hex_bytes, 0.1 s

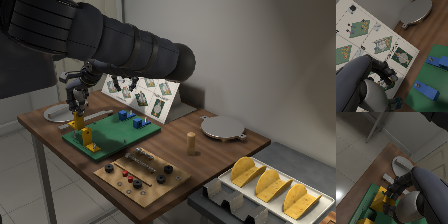R -299 562 1100, -2 100 -1, -72 -1 70, 10, tips 15 34 124, 23 58 125, 6 58 125, -10 43 56, -22 42 51. L -163 567 1309, 0 100 0, -97 0 -23, 29, tips 15 -25 124, 24 -69 126, 6 -69 126, -10 -40 66, -21 -39 59. Base. Camera 699, 0 46 89, 100 0 0

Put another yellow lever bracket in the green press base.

8087F882C800800800FFF800800800800800800800800800800800800800800800800800800800800800B04800800800800800800800800800800800800800800800800800800
